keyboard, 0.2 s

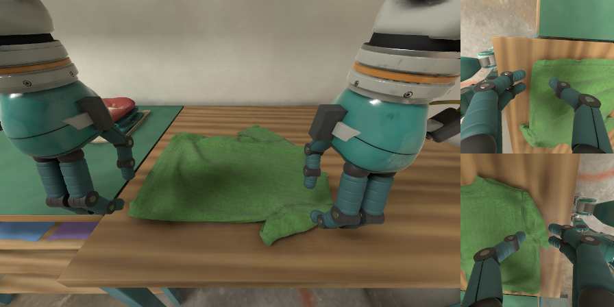R 126 176 143, 0 100 9, 0 9 -100, 36, tips 0 -27 145, 12 26 146, -12 26 147. L -170 174 160, 0 100 8, 0 -8 100, 37, tips 0 28 146, 12 -27 147, -12 -26 147. Base. Head 0 36. Camera 259, 0 58 81, 100 0 0

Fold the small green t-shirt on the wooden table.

L> a1 s1 x1
